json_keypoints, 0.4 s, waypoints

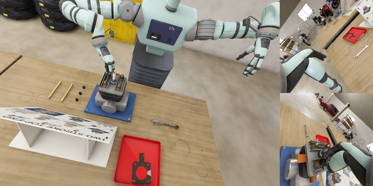R 453 -232 226, 7 7 -100, 75 66 10, 5, tips 8 29 104, 20 46 105, 5 47 104. L 391 330 397, 0 0 -100, -100 0 0, 81, tips 13 10 103, 18 -89 104, 3 -90 105. Base. Camera 871 -115 665, -60 8 -79, -14 97 20
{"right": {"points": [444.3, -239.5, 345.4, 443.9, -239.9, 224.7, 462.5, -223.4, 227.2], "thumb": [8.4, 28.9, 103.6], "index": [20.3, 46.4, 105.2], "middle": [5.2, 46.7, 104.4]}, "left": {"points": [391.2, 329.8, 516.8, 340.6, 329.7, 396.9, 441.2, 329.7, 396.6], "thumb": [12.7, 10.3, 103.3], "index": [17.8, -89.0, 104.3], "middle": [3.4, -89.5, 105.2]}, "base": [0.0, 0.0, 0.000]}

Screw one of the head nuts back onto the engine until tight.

{"right": {"points": [444.9, -240.5, 345.0, 444.4, -240.2, 224.4, 462.0, -224.4, 226.7], "thumb": [8.6, 28.9, 103.9], "index": [20.1, 46.7, 105.6], "middle": [5.3, 46.8, 104.5]}, "left": {"points": [391.5, 328.8, 516.8, 340.9, 328.9, 396.9, 441.5, 328.9, 396.7]}, "base": [-0.1, -0.1, 0.000]}
